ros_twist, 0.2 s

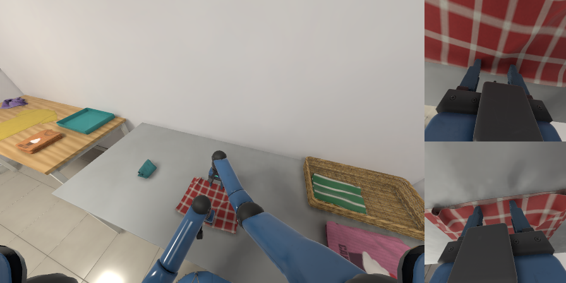R 580 -26 816, -15 5 -99, -31 -95 0, 58. L 383 36 817, 10 -2 -99, -31 -95 -1, 58. Base. Head 0 42. Camera 113 0 1601, 74 0 -67, 0 -100 0

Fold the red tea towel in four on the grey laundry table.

right_twist: {linear: {x: 0.000, y: 0.000, z: 0.000}, angular: {x: 0.00, y: 0.00, z: 0.00}}
right_gripper: {position: 0.058}
left_twist: {linear: {x: -0.002, y: 0.000, z: -0.009}, angular: {x: 0.00, y: 0.00, z: 0.00}}
left_gripper: {position: 0.058}
cmd_vel: {linear: {x: 0.000, y: 0.000}, angular: {z: 0.00}}
head: {pan: 0.00, tilt: 0.00}
